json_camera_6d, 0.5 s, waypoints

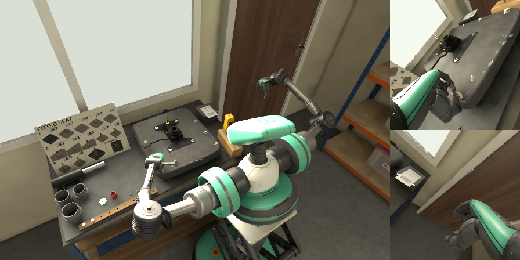R 406 -221 1452, 9 64 76, -40 -68 61, 55, tips 15 12 125, 21 82 126, 4 82 126, -13 83 122, -28 85 109. L -182 206 1291, -3 68 74, 3 74 -68, 4, tips 18 -33 107, 19 -59 108, 7 -45 63, -10 -43 56, -22 -41 51. Base. Camera 1914, 2 -71 -71
{"right": {"position": [0.406, -0.221, 1.452], "rotation": [-0.913, 0.359, -0.194, -0.399, -0.681, 0.614], "gripper": 0.055, "thumb": [0.015, 0.012, 0.125], "index": [0.021, 0.082, 0.126], "middle": [0.004, 0.082, 0.126], "ring": [-0.013, 0.083, 0.122], "little": [-0.028, 0.085, 0.109]}, "left": {"position": [-0.182, 0.206, 1.291], "rotation": [0.999, -0.002, 0.048, 0.034, 0.737, -0.675], "gripper": 0.004, "thumb": [0.018, -0.033, 0.107], "index": [0.019, -0.059, 0.108], "middle": [0.007, -0.045, 0.063], "ring": [-0.010, -0.043, 0.056], "little": [-0.022, -0.041, 0.051]}, "base": [0.000, 0.000, 0.000]}

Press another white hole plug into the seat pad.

{"right": {"position": [0.407, -0.221, 1.451], "rotation": [-0.912, 0.359, -0.196, -0.399, -0.676, 0.619], "gripper": 0.056, "thumb": [0.015, 0.012, 0.125], "index": [0.021, 0.082, 0.126], "middle": [0.004, 0.082, 0.126], "ring": [-0.012, 0.083, 0.122], "little": [-0.028, 0.085, 0.109]}, "left": {"position": [-0.182, 0.210, 1.295], "rotation": [0.999, -0.002, 0.048, 0.034, 0.736, -0.676], "gripper": 0.000, "thumb": [0.018, -0.039, 0.103], "index": [0.020, -0.051, 0.104], "middle": [0.007, -0.045, 0.063], "ring": [-0.011, -0.042, 0.056], "little": [-0.021, -0.041, 0.051]}, "base": [0.000, 0.000, 0.000]}
